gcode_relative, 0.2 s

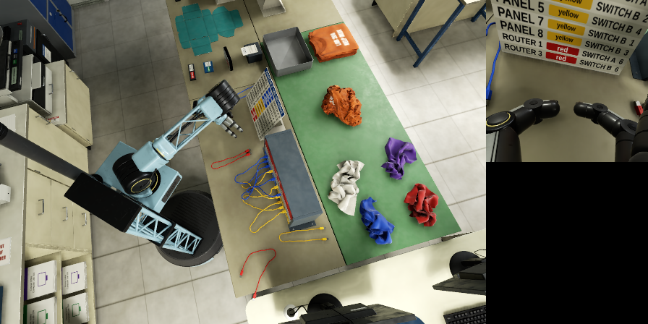R 717 -71 89, 46 -50 -74, -64 -76 11, 20, tips 0 -23 158, 30 125 157, 0 20 160, -30 124 157. Camera -26 -639 1659, 30 22 -93, 48 -88 -5

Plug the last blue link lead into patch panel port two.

G91 G1 X31.6 Y36.7 Z-2.8 A0.9 B1.4 C1.9 S19.9
